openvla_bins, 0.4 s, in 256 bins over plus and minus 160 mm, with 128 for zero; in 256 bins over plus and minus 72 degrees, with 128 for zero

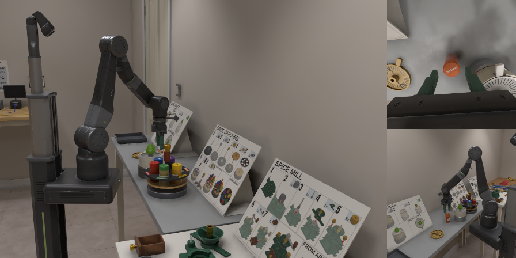R -176 87 1943, -2 97 22, 33 22 -92, 56. Camera 641, 2 -97 -22

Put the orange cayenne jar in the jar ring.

127 148 132 128 128 128 130
